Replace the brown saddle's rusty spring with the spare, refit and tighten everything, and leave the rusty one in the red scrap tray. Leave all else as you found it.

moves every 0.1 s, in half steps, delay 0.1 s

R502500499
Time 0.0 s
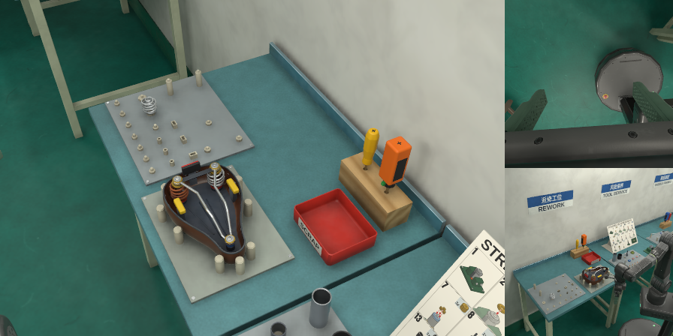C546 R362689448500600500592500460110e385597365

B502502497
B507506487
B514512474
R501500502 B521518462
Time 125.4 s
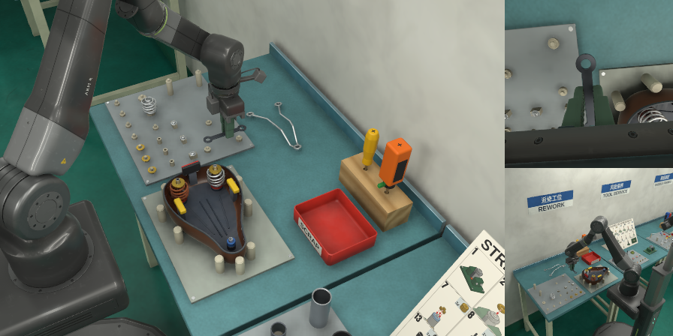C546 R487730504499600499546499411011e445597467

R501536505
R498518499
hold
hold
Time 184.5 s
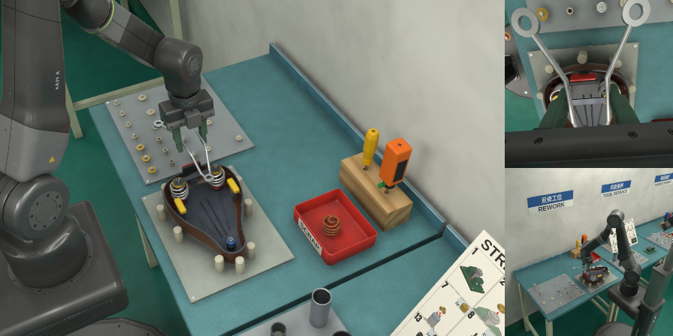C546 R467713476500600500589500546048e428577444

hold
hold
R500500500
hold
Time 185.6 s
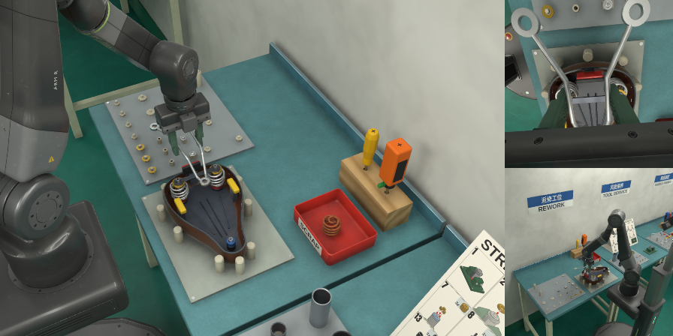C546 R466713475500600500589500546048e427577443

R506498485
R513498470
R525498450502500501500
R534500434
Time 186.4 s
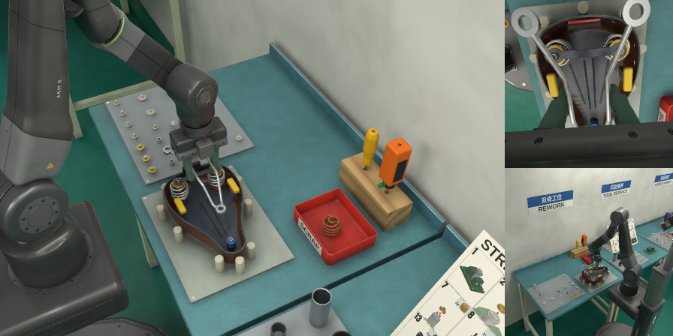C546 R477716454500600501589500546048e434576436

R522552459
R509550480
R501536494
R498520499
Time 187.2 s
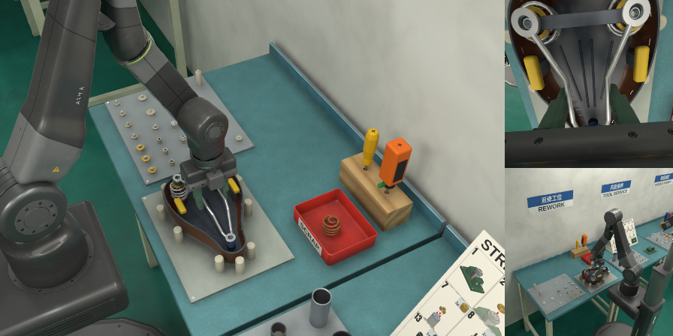C546 R480729447500600500589500546048e448583441

R501498498
R502498497
R500498496
hold
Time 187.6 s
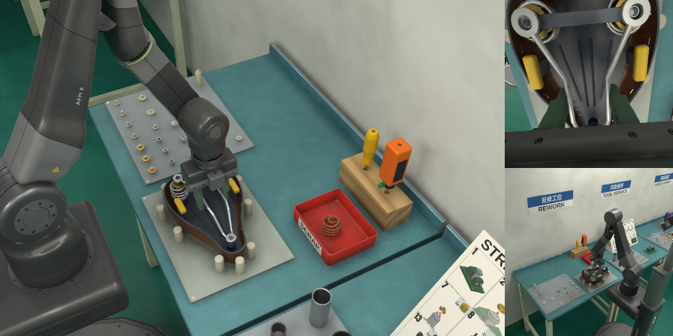C546 R481729447500600501589500546048e448583441

R498500496
R495500497
hold
R496500500
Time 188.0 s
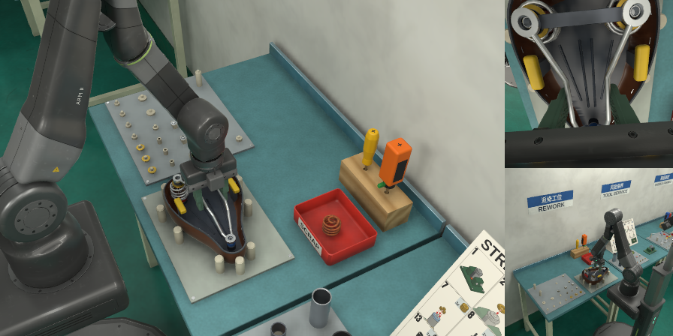C546 R480729447500600501589500546048e448583441

R498502499
R501502498
R501504498
R500506500
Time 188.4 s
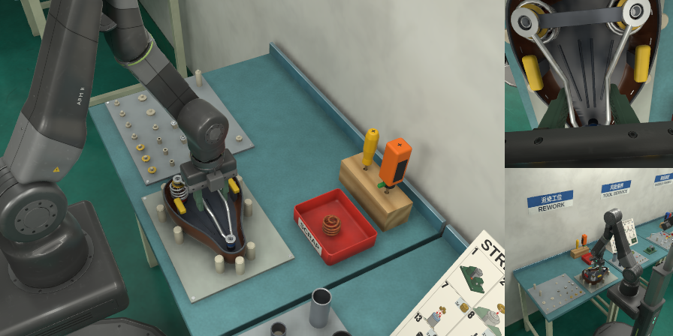C546 R480729447500600500589500546048e449584441

hold
R498500499
hold
hold
R498500499500500500518
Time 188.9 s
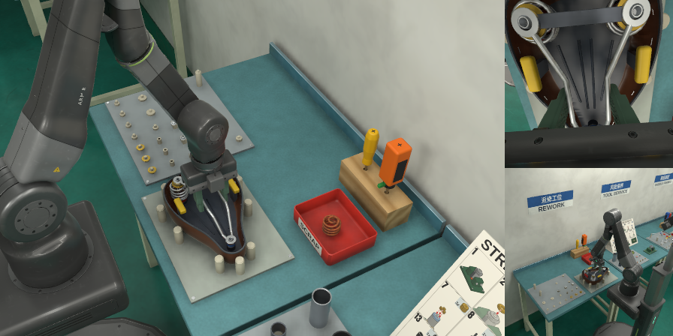C546 R480730447500600500589500546048e449584442

hold
hold
hold
hold
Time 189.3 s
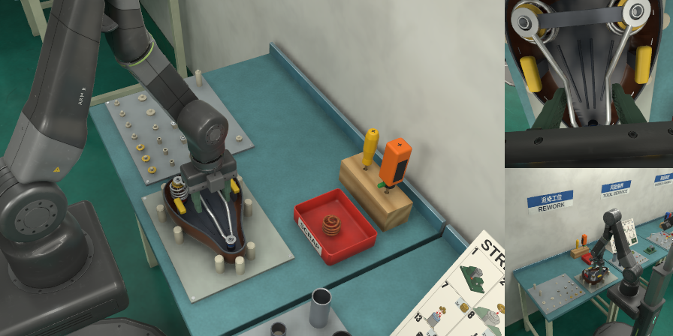C546 R480730447500600500589500546066e449584442

hold
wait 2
R498482499
R496462502
R486440515500498500500
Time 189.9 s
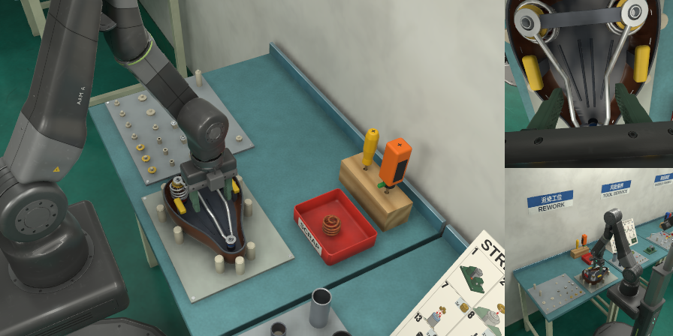C546 R480728447500600500589500546066e448584441

R473432530500496500463
R453448551500492500500
R439474571500488500500
R433492581500486500500
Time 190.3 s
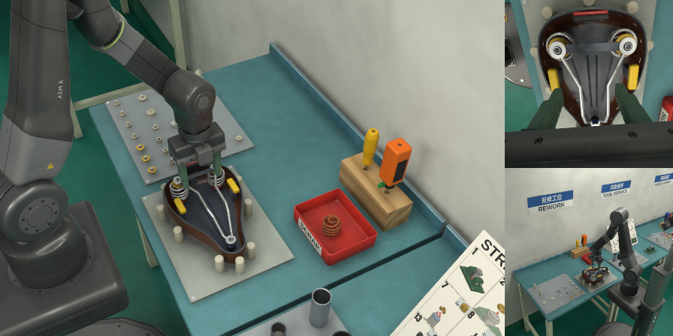C546 R473716456500600500587500550066e435576436

R431498582502486501500
R431500582502488501500
R431500582502488501500
R432500580502486501500
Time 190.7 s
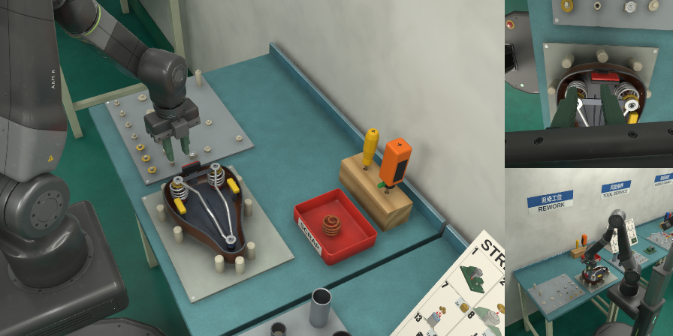C546 R458716474501600500581500558029e425576443

R432500580501486503500
R431502582501486503500
R432504583502488501500
R434512580502488501500
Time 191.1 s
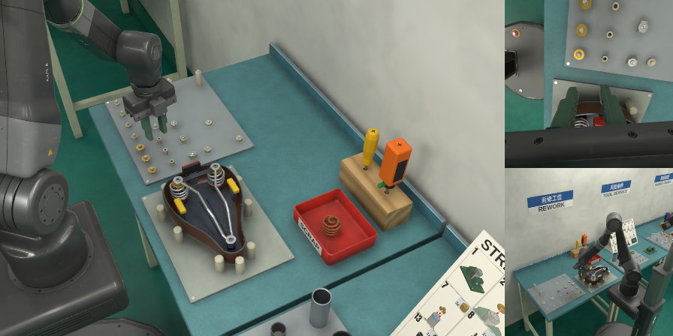C546 R443716492500600500575500567029e417578450

R435524578502488501500
R443546569500488500500
R453566556500490500500
R468582539502494501500
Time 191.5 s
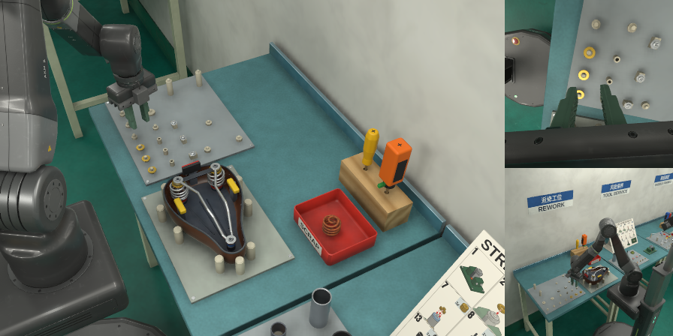C546 R429725509500600499568500573029e409587467

R481584521502496501500
R491566507
R497544501
R501520498
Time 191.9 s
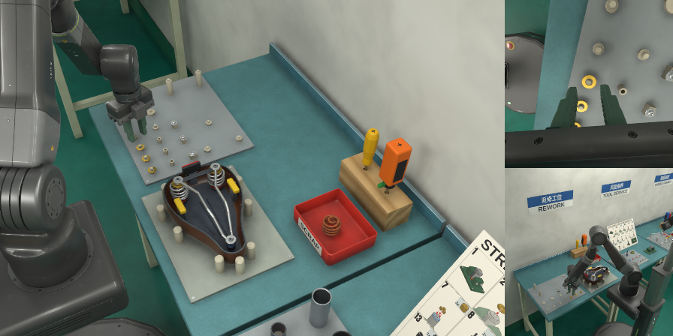C546 R426740512500600500567500574029e408597479

R501506498
hold
hold
R504514493
R508528491
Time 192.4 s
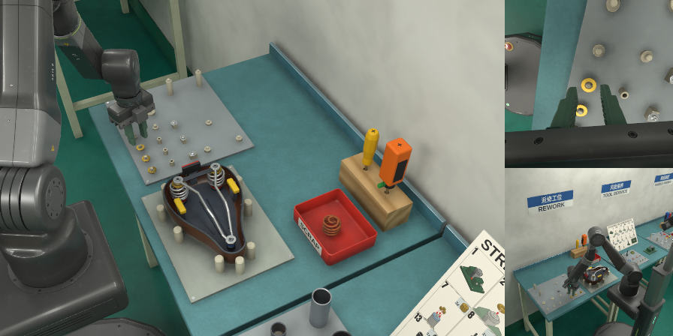C546 R427741513500600500567500574029e408598480

R508532491
R504526493
R500516496
hold
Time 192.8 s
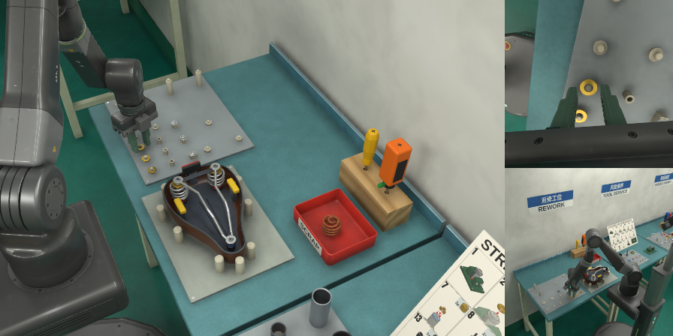C546 R428747511500600500567500574029e410602484

hold
R501498498500500500489
hold
hold
hold
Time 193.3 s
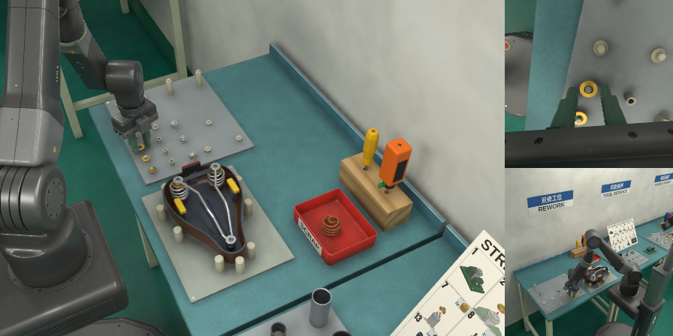C546 R428748511500600500567500574028e410603484

hold
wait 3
R499486497
R499470497
R502446497
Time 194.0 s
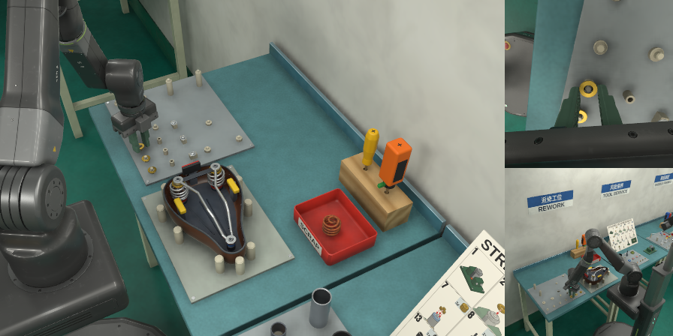C546 R428746511500600500567500574022e410602483

R505426491
R515410479
R525408466
R539420446
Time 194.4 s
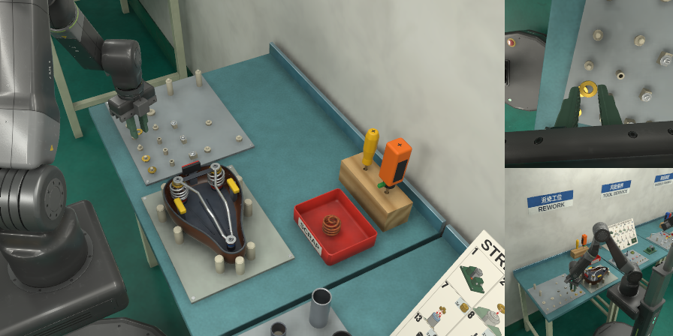C546 R430730508500600500567500574022e410591472

R550438432
R558462421
R561480415
R562492414
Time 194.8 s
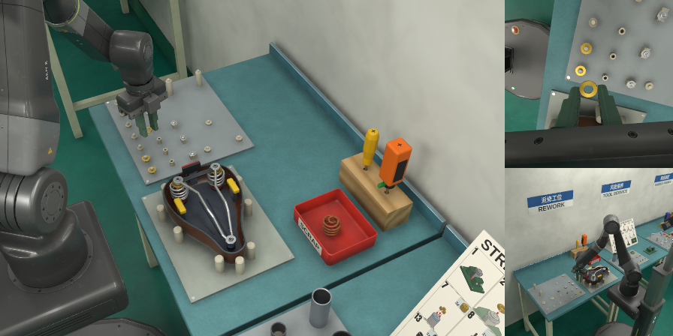C546 R441718493500600500567500574022e415580455

R563498412
R566500411
R565500413
R563500412
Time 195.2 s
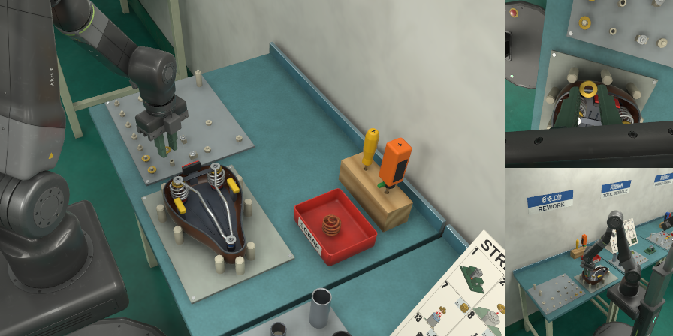C546 R455718475499600500567500574022e423577447

R563500412
R565500413
R565500413
R565500413498502499500
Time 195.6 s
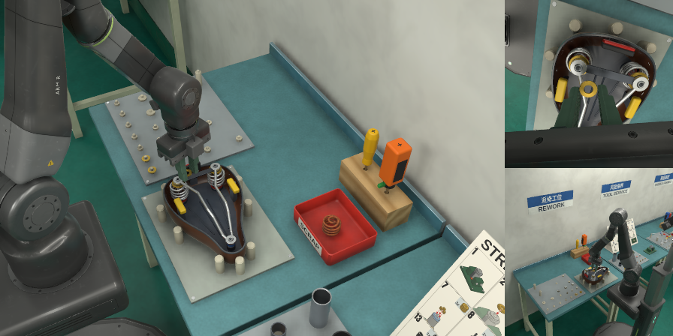C546 R469718456499600501567500574022e431576439

R565500413
R565500413
R564502415
R557516422
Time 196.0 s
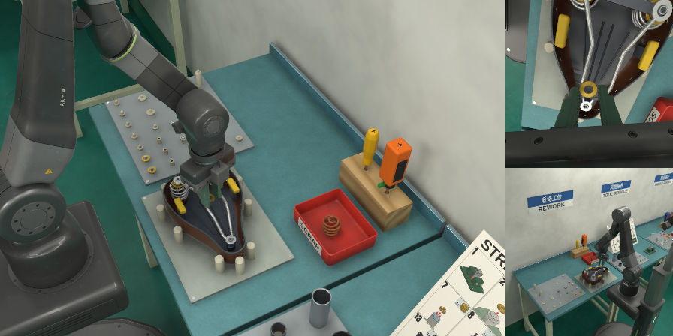C546 R483718437499600500568500574022e441577430

R549530436
R531536463
R511534486
R501520498
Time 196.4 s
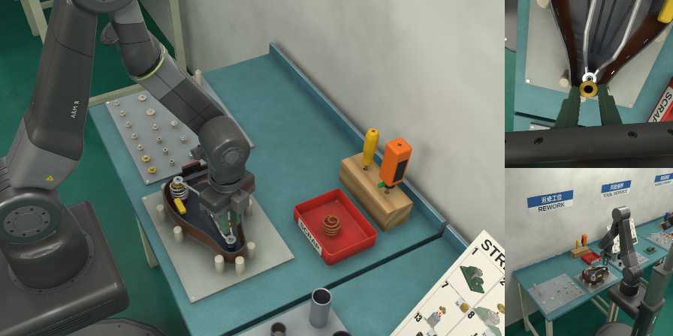C546 R492724426499600500568500574022e452581426

hold
hold
hold
hold
R501512498
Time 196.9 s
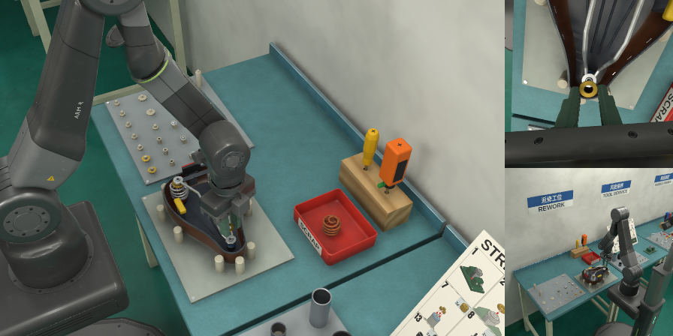C546 R492726426500600500567500574022e455582427

R502526497
R502536497
R501536498
R499528497
